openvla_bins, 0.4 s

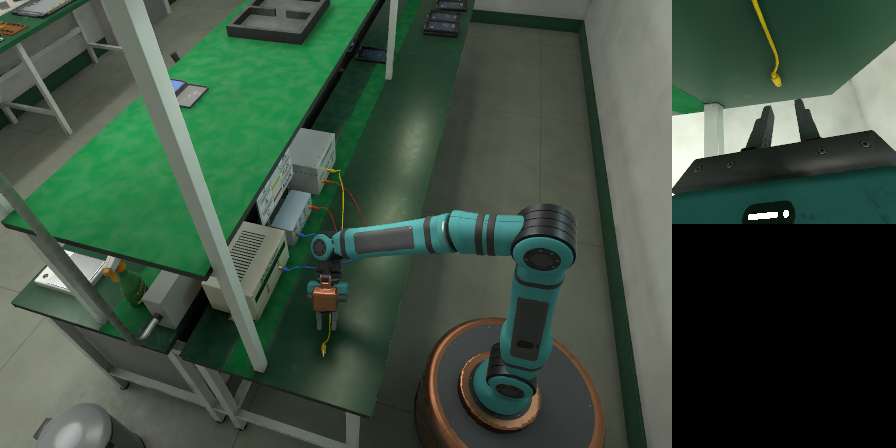R -26 286 1214, -3 100 5, 100 4 -7, 30. Camera 1177, -3 -66 -75

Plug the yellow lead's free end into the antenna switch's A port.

125 133 131 128 125 124 70
